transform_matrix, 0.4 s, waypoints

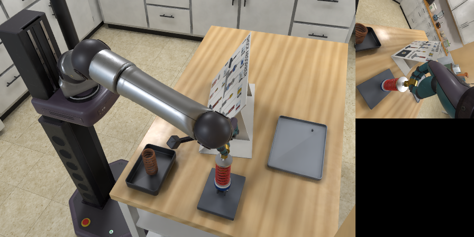R 634 -138 242, 26 10 -96, -38 93 0, 9, tips 15 34 124, 23 58 125, 6 58 125, -10 42 56, -22 41 51. Base. Camera 761 -677 930, -30 63 -71, 93 36 -7
matrix: -0.890 -0.375 0.260 0.634 -0.361 0.927 0.102 -0.138 -0.279 -0.004 -0.960 0.242; gripper: 0.009; thumb: 0.015 0.034 0.124; index: 0.023 0.058 0.125; middle: 0.006 0.058 0.125; ring: -0.010 0.042 0.056; little: -0.022 0.041 0.051
base: 0.000 0.000 0.000

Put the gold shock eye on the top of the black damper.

matrix: -0.890 -0.375 0.260 0.634 -0.361 0.927 0.102 -0.138 -0.279 -0.003 -0.960 0.233; gripper: 0.000; thumb: 0.017 0.052 0.117; index: 0.022 0.049 0.122; middle: 0.005 0.048 0.120; ring: -0.011 0.042 0.056; little: -0.021 0.041 0.051
